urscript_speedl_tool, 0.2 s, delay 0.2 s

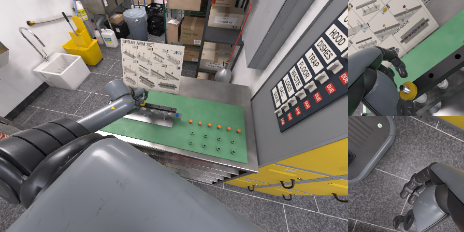R 272 918 -273, -40 62 -67, 31 78 54, 32, tips 17 23 124, 26 71 125, 6 71 124, -15 71 121. L -177 552 438, -1 100 -1, -23 -2 -97, 24, tips 17 -18 108, 27 -74 109, 6 -44 74, -13 -40 66. Base. Head 31 57. Camera 1559, 0 84 54, 100 0 0

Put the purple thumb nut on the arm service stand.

speedl(in_tool([0.000, 0.000, 0.000, 0.00, 0.00, 0.00]), a=5) # right
rq_move(172) # right
set_thumb([0.000, 0.000, 0.000]) # right
set_index([0.000, 0.000, 0.000]) # right
set_middle([0.000, 0.000, 0.000]) # right
set_ring([0.000, 0.000, 0.000]) # right
speedl(in_tool([0.000, 0.001, -0.017, 0.00, 0.00, 0.00]), a=5) # left
rq_move(189) # left
set_thumb([0.000, 0.000, 0.000]) # left
set_index([0.000, 0.000, 0.000]) # left
set_middle([0.000, 0.000, 0.000]) # left
set_ring([0.000, 0.000, 0.000]) # left
set_base([0.000, 0.000, 0.00])
set_head([0.00, 0.00])
